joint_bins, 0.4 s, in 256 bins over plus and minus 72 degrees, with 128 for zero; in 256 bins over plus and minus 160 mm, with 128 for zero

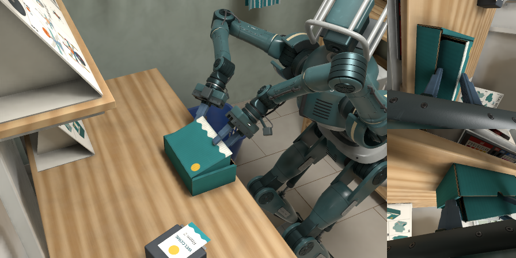R joints 111 57 -107 128 -122 46 52, 494 -126 946, 68 41 -61, -55 83 -6, 0. L joints 142 5 -130 120 -112 58 30, 483 28 962, 80 3 -60, 60 -2 80, 37. Torso joints 268. Base. Camera 946 902 1840, -30 -71 -64, -92 40 -2

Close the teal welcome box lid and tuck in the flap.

128 128 128 128 128 128 128 1 116 139 139 98 195 133 58 98 128 128 128 128
